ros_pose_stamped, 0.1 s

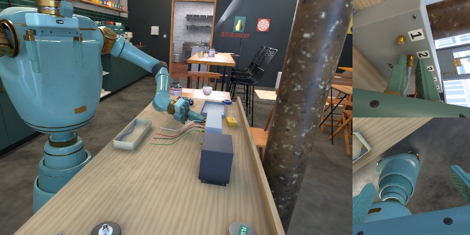R 385 -223 1162, 0 0 -100, 0 -100 0, 110. L 622 226 923, 98 -1 -19, 16 -48 86, 16. Base. Camera 948 -590 1255, -45 82 -35, 87 50 5
right_pose: {position: {x: 0.3847, y: -0.2230, z: 1.1615}, orientation: {x: 1.000, y: 0.000, z: 0.001, w: 0.000}}
right_gripper: {position: 0.1100}
left_pose: {position: {x: 0.6217, y: 0.2259, z: 0.9226}, orientation: {x: 0.668, y: 0.388, z: 0.545, w: 0.327}}
left_gripper: {position: 0.0158}
base: {forward: 0.0000, left: 0.0000, turn_left: 0.000}

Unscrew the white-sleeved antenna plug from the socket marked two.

right_pose: {position: {x: 0.3850, y: -0.2236, z: 1.1612}, orientation: {x: 1.000, y: 0.000, z: 0.001, w: 0.000}}
left_pose: {position: {x: 0.6221, y: 0.2258, z: 0.9209}, orientation: {x: 0.655, y: 0.403, z: 0.540, w: 0.343}}
left_gripper: {position: 0.0225}
